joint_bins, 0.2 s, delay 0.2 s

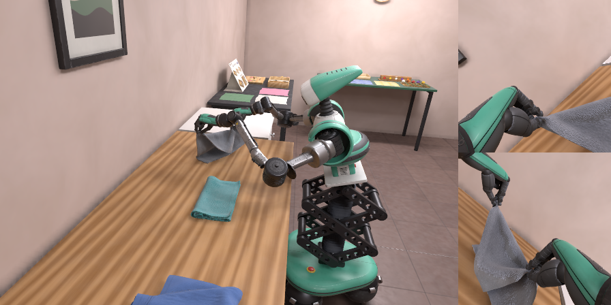R joints 80 41 -50 125 30 -87 55, 586 -85 954, 41 6 -91, 90 11 42, 0, tips 15 36 126, 25 48 125, 4 50 125, -10 43 56, -22 42 51. L joints 83 43 -47 103 36 -57 37, 709 133 989, 55 -14 -82, -79 22 -57, 0, tips 15 -36 125, 25 -50 125, 2 -47 125, -10 -43 56, -22 -42 51. Torso joints 121. Base. Camera 261 1647 1540, 18 -90 -39, -98 -21 3

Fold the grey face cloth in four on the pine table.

125 136 133 133 129 132 128 0 128 128 128 128 128 128 128 128 128 128 128 128 128 128 128 127 131 129 135 130 124 130 0 128 128 128 128 128 128 128 128 128 128 128 128 128 128 128 128 128 128 128
